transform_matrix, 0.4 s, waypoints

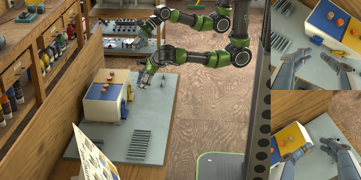R 591 -2 253, 50 -11 -86, -42 -90 -13, 21, tips 0 -19 145, 12 18 147, -12 19 147. L 523 299 193, 48 5 -88, 39 -91 16, 21, tips 0 20 146, 12 -19 147, -12 -18 147. Base. Camera 234 1908 1089, 17 -85 -49, -99 -17 -4
right matrix: 0.756 -0.419 0.502 0.591 -0.426 -0.898 -0.109 -0.002 0.497 -0.131 -0.858 0.253; gripper: 0.021; thumb: 0.000 -0.019 0.145; index: 0.012 0.018 0.147; middle: -0.012 0.019 0.147
left matrix: 0.786 0.388 0.481 0.523 0.416 -0.908 0.051 0.299 0.457 0.160 -0.875 0.193; gripper: 0.021; thumb: 0.000 0.020 0.146; index: 0.012 -0.019 0.147; middle: -0.012 -0.018 0.147
base: 0.000 0.000 0.000

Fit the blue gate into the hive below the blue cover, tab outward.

right matrix: 0.756 -0.419 0.502 0.591 -0.425 -0.898 -0.109 -0.002 0.497 -0.131 -0.858 0.253; gripper: 0.020; middle: -0.012 0.019 0.146
left matrix: 0.788 0.388 0.478 0.512 0.417 -0.908 0.051 0.299 0.454 0.159 -0.877 0.207; index: 0.012 -0.019 0.146; middle: -0.012 -0.017 0.146
